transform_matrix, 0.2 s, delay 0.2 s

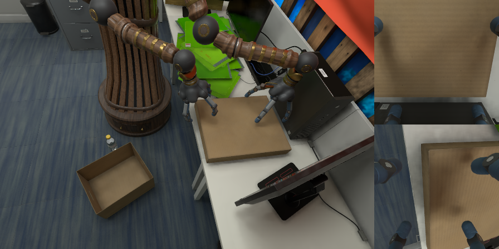R 517 454 788, 1 33 -94, 56 78 28, 140, tips 0 -80 179, 79 0 179, 0 79 179, -79 0 179. L 478 794 783, 3 -14 -99, -57 -82 10, 195, tips 0 110 179, 110 0 179, 0 -110 179, -110 0 179. Camera 1097 342 1541, -53 6 -84, -3 100 9
right matrix: -0.830 0.557 0.008 0.517 0.528 0.781 0.334 0.454 0.180 0.281 -0.943 0.788; gripper: 0.140; thumb: 0.000 -0.080 0.179; index: 0.079 0.000 0.179; middle: 0.000 0.079 0.179; ring: -0.079 0.000 0.179
left matrix: 0.823 -0.568 0.025 0.478 -0.560 -0.817 -0.139 0.794 0.100 0.100 -0.990 0.783; gripper: 0.195; thumb: 0.000 0.110 0.179; index: 0.110 0.000 0.179; middle: 0.000 -0.110 0.179; ring: -0.110 0.000 0.179

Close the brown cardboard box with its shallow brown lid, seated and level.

right matrix: -0.830 0.557 0.008 0.520 0.528 0.781 0.333 0.456 0.179 0.281 -0.943 0.783; thumb: 0.000 -0.080 0.178; index: 0.080 0.000 0.179; middle: 0.000 0.080 0.179; ring: -0.080 0.000 0.179
left matrix: 0.823 -0.568 0.025 0.481 -0.559 -0.817 -0.139 0.794 0.100 0.100 -0.990 0.771
